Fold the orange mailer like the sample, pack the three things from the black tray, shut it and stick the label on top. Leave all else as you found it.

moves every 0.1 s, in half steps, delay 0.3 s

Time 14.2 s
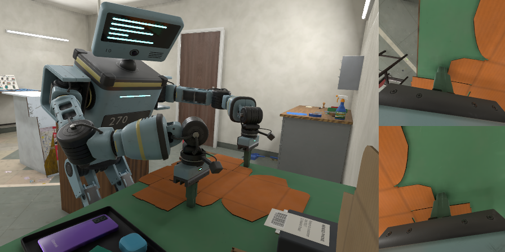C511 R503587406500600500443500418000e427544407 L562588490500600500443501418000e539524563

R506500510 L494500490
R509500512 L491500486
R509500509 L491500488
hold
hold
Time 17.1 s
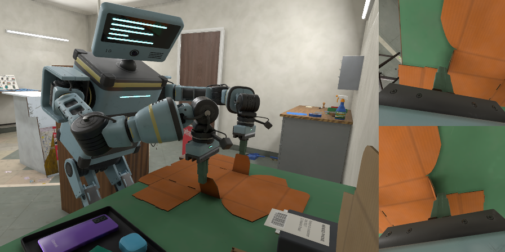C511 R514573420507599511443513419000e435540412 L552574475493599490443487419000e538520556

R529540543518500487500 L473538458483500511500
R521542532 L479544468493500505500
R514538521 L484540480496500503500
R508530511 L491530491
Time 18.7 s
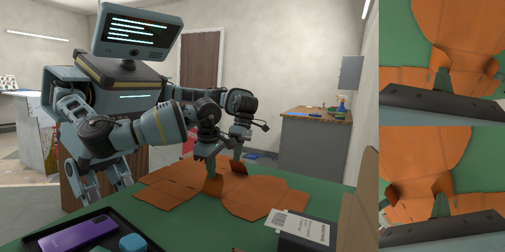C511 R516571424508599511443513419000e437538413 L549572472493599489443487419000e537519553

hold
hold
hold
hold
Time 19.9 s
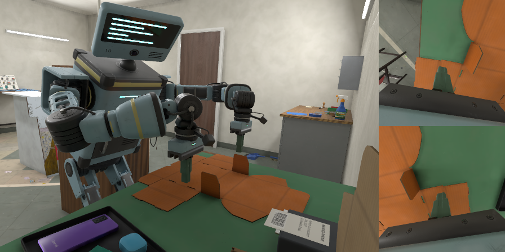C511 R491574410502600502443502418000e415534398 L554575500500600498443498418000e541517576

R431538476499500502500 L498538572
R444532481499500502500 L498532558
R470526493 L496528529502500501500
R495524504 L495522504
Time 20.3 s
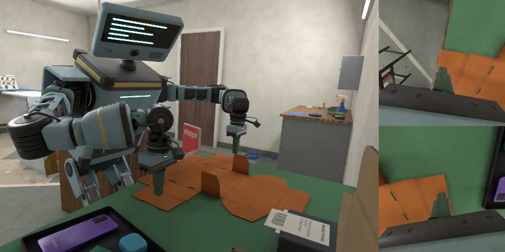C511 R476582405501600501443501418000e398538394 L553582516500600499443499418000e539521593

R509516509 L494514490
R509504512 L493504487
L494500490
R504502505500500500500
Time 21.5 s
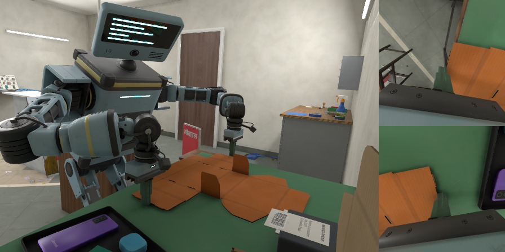C511 R472585405500600500443500418000e396539394 L551586520500600501443500418000e538522594

R514468517e514484499 L488468484
R516470520 L485470481e503482486
R518472526 L484472475
R521472529 L479472471
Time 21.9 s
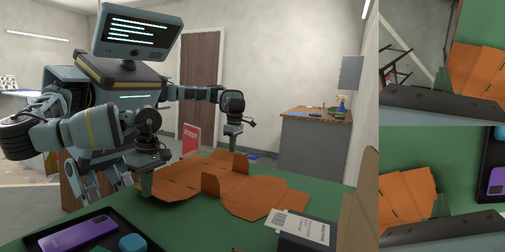C511 R473578406499600499442499418000e398536393 L550578518500600501443501418000e539519593

R523476533 L479476468
R521480529e521480502 L481480472
R500486500e494470494 L500484500
R479490471e469478490 L521488529
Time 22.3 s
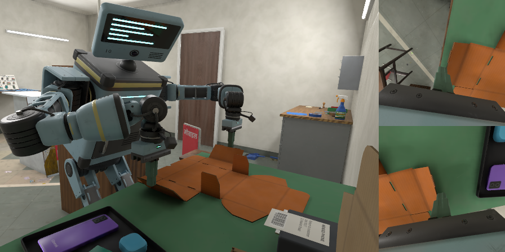C511 R476572411500600499443499418000e403534394 L547573514500600501443501418000e540516589

R480492473 L519492528
hold
R501500498
hold
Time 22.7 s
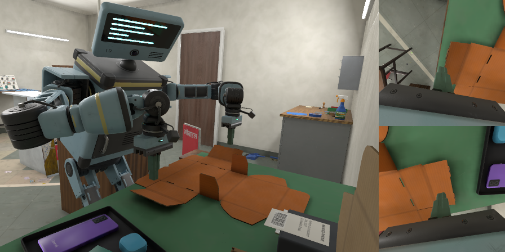C511 R474569409500600500443500418000e400530393 L549570516500600500443500418000e539515592

hold
hold
R478504529 L465504511
R456508560 L430508521
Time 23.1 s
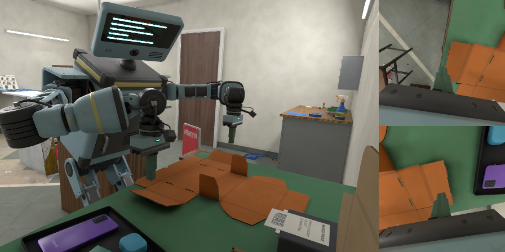C511 R474569409500600500443500418000e400530393 L549570516500600500443500418000e539515592

R443508576 L410510529
R444512579 L408514528
R456532574 L416534516
R473552563 L433552502
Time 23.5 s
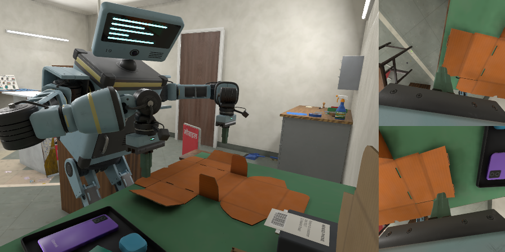C511 R466570419500600500443500418000e396532392 L536571520500600500443500418000e538516596

R493562546e509526505 L455562491502500501500e505520478
R507562529 L476560485e506518472
R509546516 L490546485
R508530511 L492530489
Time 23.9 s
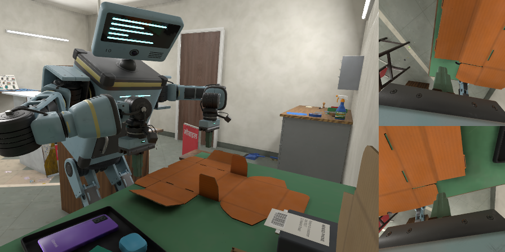C511 R460580433500600500443500418000e395537393 L521581521500600500443500418000e538520595

R508514511 L492514489
R509508514 L492504489
R508508511 L496504491
hold
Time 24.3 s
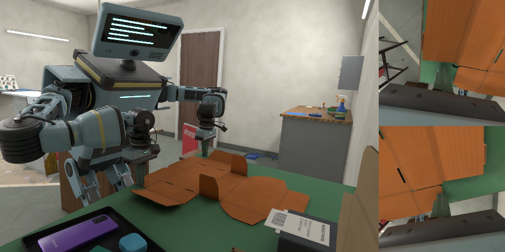C511 R462586436500600499443499418000e397540394 L519588518501600500443501418000e539523591

R504508505
hold
R504506505 L497502496
R503496504 L497494496
R502486501 L499484497
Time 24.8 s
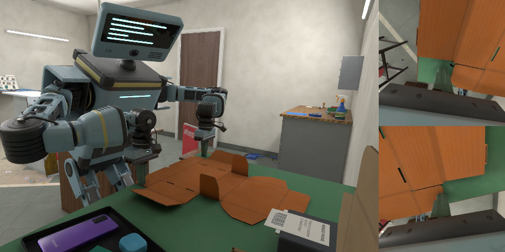C511 R462586436500600499443499418000e398540394 L519588518501600501443501418000e539523590

R502474501 L499474497
R501470503 L497470496
R503470506 L497470494
R507470508 L494470490
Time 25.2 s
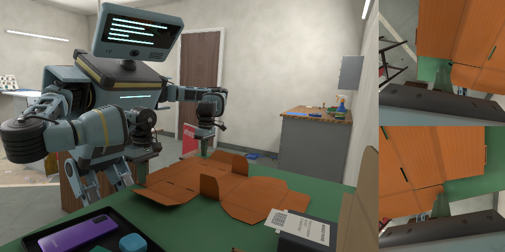C511 R463584437500600500443500418000e399539394 L518585517500600500443500418000e539522590

R509470512 L492470489
R509476509 L494476490
R495500493 L503500506
R483526477 L515526522
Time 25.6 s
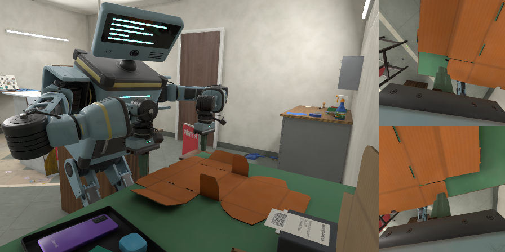C511 R464576439500600500443500418000e402537394 L517577515500600500443500418000e540519588

R487546482 L513546518
R497550494 L503552506
R503530504 L497530496
R506502510 L494502490e502496488
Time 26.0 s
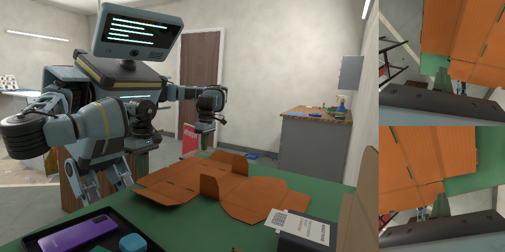C511 R462581436500600500443500418000e398538394 L519582518500600500443500418000e539521591

R509476514 L491476486e503484486
R513460518 L488460484e503478481
R518454526 L481454476e504476471
R523456533503500499500e542466502 L475456466497500501500
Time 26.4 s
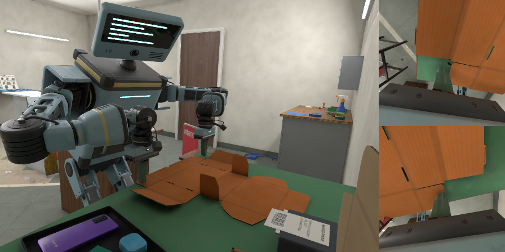C511 R463583437500600500443500418000e400539394 L518584516500600500443500418000e540521589

R531466544511500492500e531464501 L470466454489500508500
R536476551521500486500e517488502 L465476447480500516500
R537488554526500482500e507512504 L462486448474500518500
R537496554528500481500 L462494448472500519500
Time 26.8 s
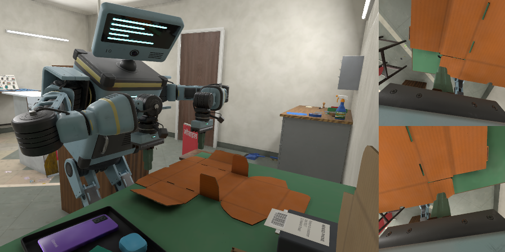C511 R468574445503600503443504418000e408533395 L513575508498600496443496418000e540517582

R536510551528500481500 L464510449473500520500
R535526548526500482500 L466526450474500518500
R530538541516500488500 L473540458483500511500
R523544533507500495500 L479544468493500505500
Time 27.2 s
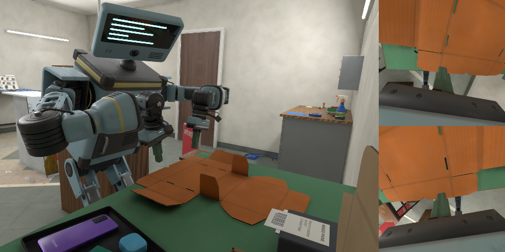C511 R477574458518595526446531422000e409538396 L503575496482595475446469422000e540522581

R514538521 L484538480
R506528510501500498500 L491528491
R503516504 L497516496
hold
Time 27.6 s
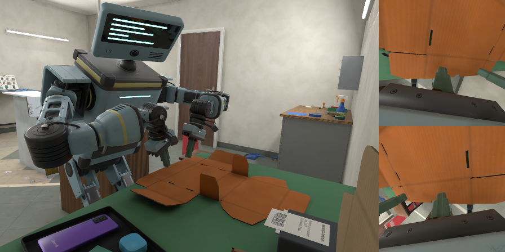C511 R482581464521593531447537424000e411545399 L499583490479593470447463424000e540529577

R500500500
R496496498 L501494503
R491472488494500503500 L508472511505500496500e504470502
R484448475486500509500 L517450523512500491500e504452500
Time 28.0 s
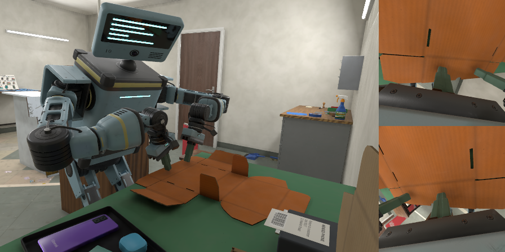C511 R482584464522593531447538424000e411546400 L499585489479593470447463424000e540530577

R473444461478500515500 L527446542522500485500
R463454446473500520500 L538452557528500481500
R458466439470500522500 L543466559531500480500
R461476442471500521500 L540476556529500479500
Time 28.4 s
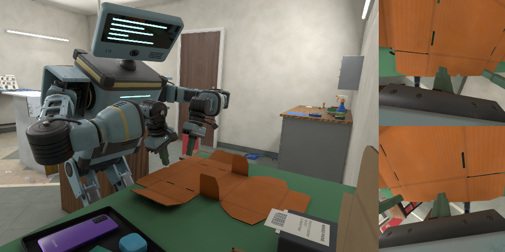C511 R477573458514597519445524420000e413539398 L504575496487597481444477420000e540522577

R476472464478500515500e509460496 L524472536522500485500
R491466488488500509500e516454500 L509466514514500491500
R498476499e511470501 L501476503
hold
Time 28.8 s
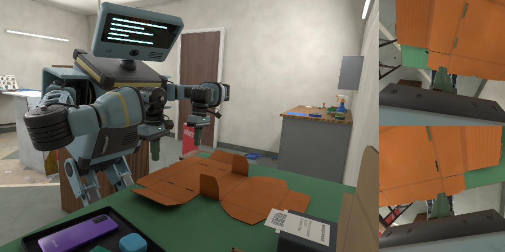C511 R471567448501600501443502418000e413530396 L510568505499600499443498418000e540514577

hold
hold
hold
R486510476 L518518521
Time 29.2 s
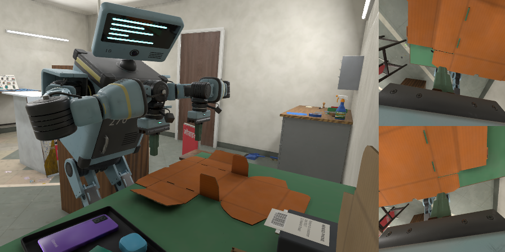C511 R470565448500600500443500418000e415526396 L510566506500600500443500418000e540512576

R470524450 L534540543
R463530437 L534556546500498500500
R462536436 L529566538e496526550
R467548444500498500500 L517568523
R476558460 L507560508
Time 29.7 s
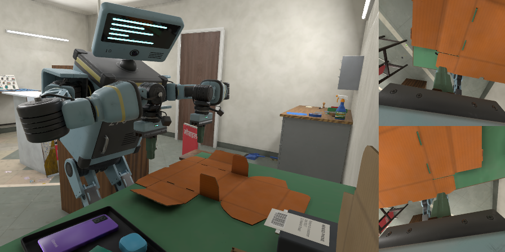C511 R465569439500600501443501418000e404528393 L516573513500600500443500418000e540517585

R487560477 L502538501
R495556493 L501514498
R501542503 L497510496
R505528507 L495516493
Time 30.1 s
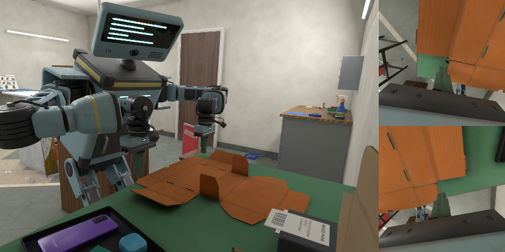C511 R460581430500600501444501417000e393533392 L518586516500600500443500418000e540522589

R508514511 L492514489
R509504512 L491504488
hold
R503502504500500500500 L497504494
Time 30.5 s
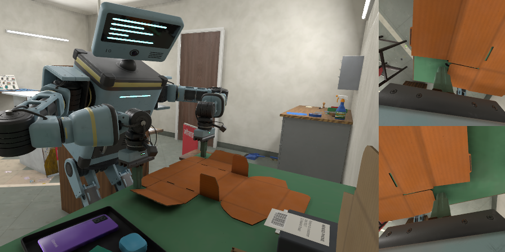C511 R461587431500600500444500417000e394536393 L517588514500600501444501417000e540523587

hold
hold
R504494502e502488496 L497494496
R504484502e502486496 L497484496
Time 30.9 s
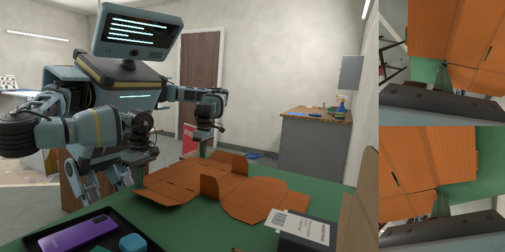C511 R461587432500600499443500418000e395536393 L517588514501600501444501417000e540523586

R503474504 L497474494
R503472506 L495470493
R506470510 L493468492
R509468514 L492468489
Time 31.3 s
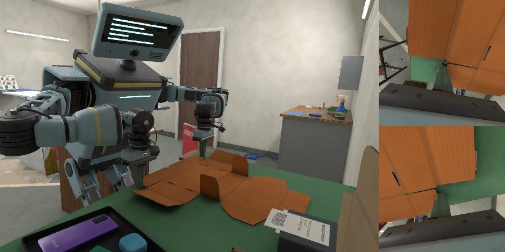C511 R461585432500600500443500418000e395534392 L517586513500600501444501417000e540522585

R510468515 L490468485
R509474514 L491474486
R497498496 L503500504
R486526479 L515526522e497506530
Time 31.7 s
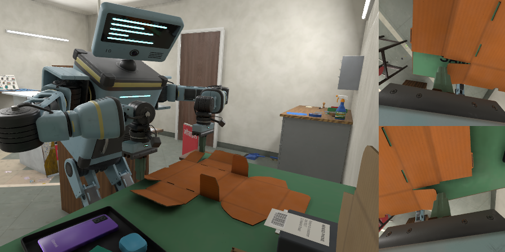C511 R462579433500600500443499418000e398532392 L515579512500600501444501417000e540519583

R487546482 L512546520
R496550495 L503550506
R503530504 L498530495
R507500508 L494500490
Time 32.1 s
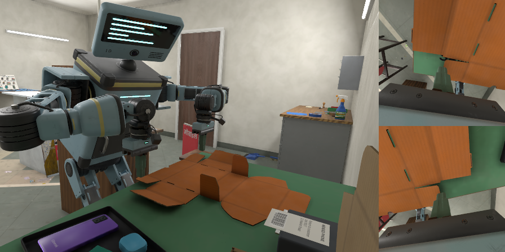C511 R461582431500600500444500417000e395533392 L517582514500600500443500418000e540520586

R509474514 L491474486
R514460521 L485460481
R521454529 L479454471
R528458538504500497500e543480505 L472458462496500503500
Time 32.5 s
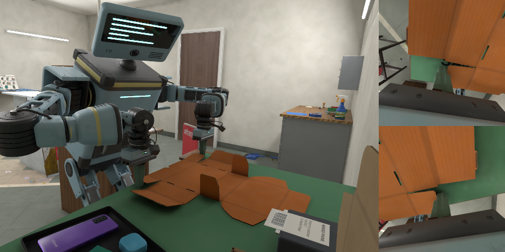C511 R462584433500600500443500418000e396535393 L516584512500600501444501417000e540521584

R534468550512500491500 L467468452488500509500
R539480558522500485500 L460480444478500515500e501500482
R539486555527500483500 L462486443473500517500
R537492554528500481500 L461492445472502519500
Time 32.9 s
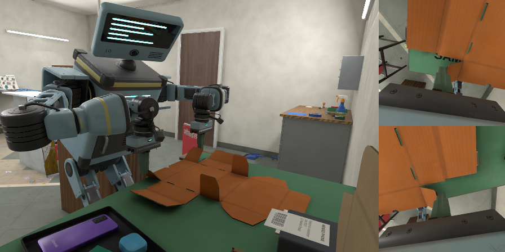C511 R467574440503600503444504418000e404531394 L511575505498600497444496417000e541518578

R537510554527500480500 L463510446473500520500
R535526553526500482500 L467524448474500518500
R529538543517500489500 L471538457483500511500
R521542532508500493500 L479544468490500506500
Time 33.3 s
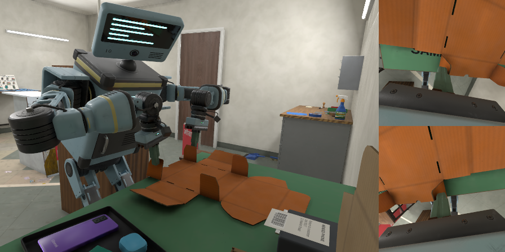C511 R475574452516596523446528421000e405536395 L503574493485596477446473420000e541522576

R514538521 L485538481
R507530513 L491530491
R503516504 L496516495
hold
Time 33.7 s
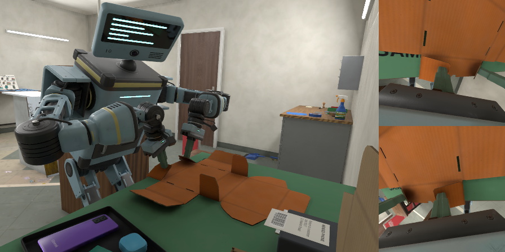C511 R480581459521593531448537423000e407543397 L498582486479593469448463423000e540530573

L500500500
R499496497 L501496503501500498500
R492474489494500506500 L508474511507500495500e504472500
R484450475486500509500 L517450523514500491500e505452498
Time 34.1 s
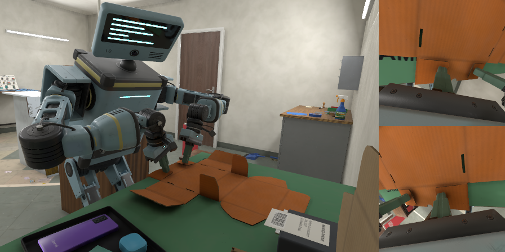C511 R481584460522593531448538423000e407544398 L497584485479593469448463423000e540531572

R473444458479500514500 L530444541521500486500
R461452445473500520500 L538452557528500481500
R458464439470500522500e503446490 L542464561532500479500
R461478442471500521500 L539476558529500479500
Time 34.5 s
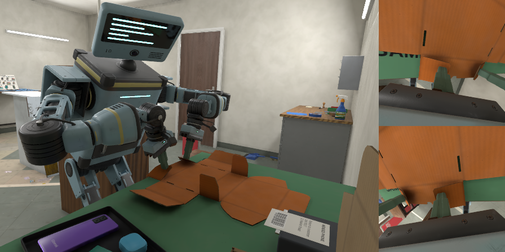C511 R477576455516596522446527421000e409538396 L501576490485596478446473420000e540523572

R477472463478500515500 L526472537521500486500
R492464489488500509500 L507466513513500493500
R500474500494500503500 L500476500
hold
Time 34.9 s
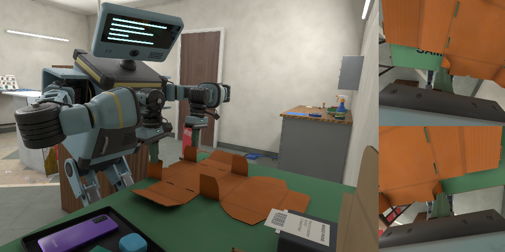C511 R469569444502600503443503418000e409528395 L508569501498600497444497417000e540515573

L500500500
hold
R504500500500496500540
R520500501502484496540 L494500503
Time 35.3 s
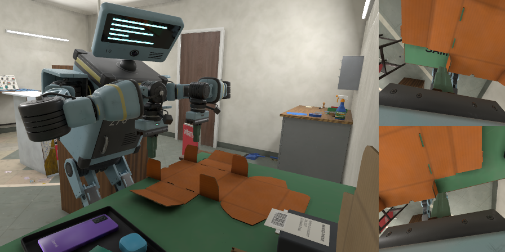C511 R469565444500600500443500418000e411526395 L508566501500600500444500417000e540513571

R536498506501470494540 L485502508
R544498508501462494540 L481502510
R546496507502462492536 L478502511
R546498507502462492500 L478502511
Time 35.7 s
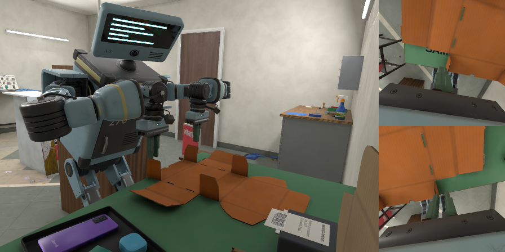C511 R473565444502600501454502411036e414527396 L507566502500600500444500417000e540513571

R545498509501462494500 L475502512e497490496
R545498509501462494500 L475504514e497490496
R544498508500462491500 L475504514e499498497
R543504509500462491500 L475508512
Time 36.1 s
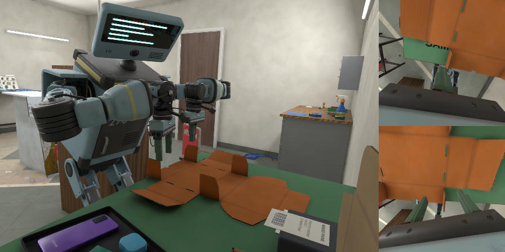C511 R482565446506600503478504402072e420527399 L503566504500600500444500417000e540512571

R542506511502464492500 L477510508
R541512513502464492500 L480514507
R540516515502462492500 L482516504
R536522517501462494500 L487520500
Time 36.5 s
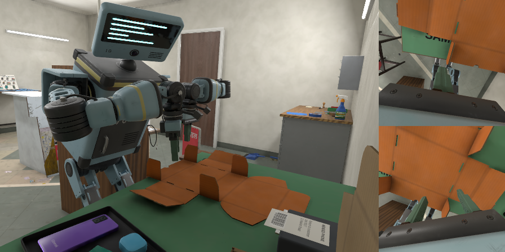C511 R492565448510599506507505400072e425528402 L497567507500600500444500417000e540512571

R533526520501462494500 L492522498
R527528521502462492500e517512514 L495522497
R525530520502462492500e512510511 L496520495501500498500
R525532520500462491500 L498518495
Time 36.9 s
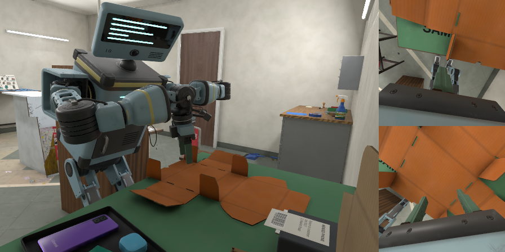C511 R500569451513599511536506407072e430531405 L494571508500600500444500417000e540515569

R523532521502464492500 L499518493
R523532521502462492500 L498518495
R524532522502462492500 L500516496
R524534522501466494500 L500514496
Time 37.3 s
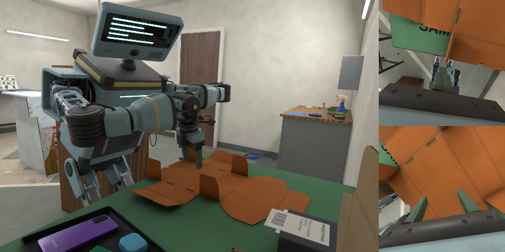C511 R506575456515598516561504421072e433534408 L493576507500600500444501417000e540517566

R524536522501472494500 L500514496
R517534516500484496500 L506508494
R506528506 L512500491
R499518502 L517480489503500504500
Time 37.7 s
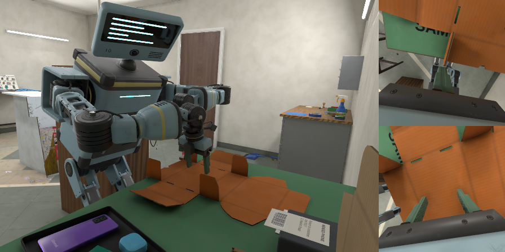C511 R511583461514597521580501440072e437538412 L493579505500600500444500417000e540519565

R499518502 L522464485503500506500
L532460479503500506500
L542462473503500506500
L552468467503498506500
